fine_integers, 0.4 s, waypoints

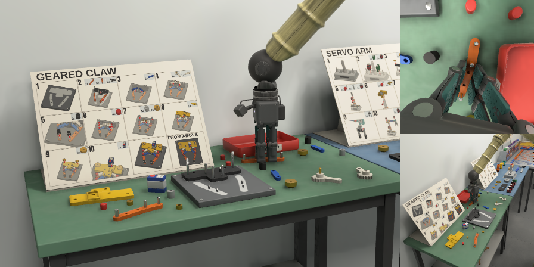R 819 -310 780, 0 0 -100, 66 -75 0, 16. Base. Camera 55 869 1188, 62 -74 -24, -77 -63 -4
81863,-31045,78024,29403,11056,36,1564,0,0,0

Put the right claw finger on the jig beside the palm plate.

81453,-29981,83232,30042,9141,89,1,0,0,-1
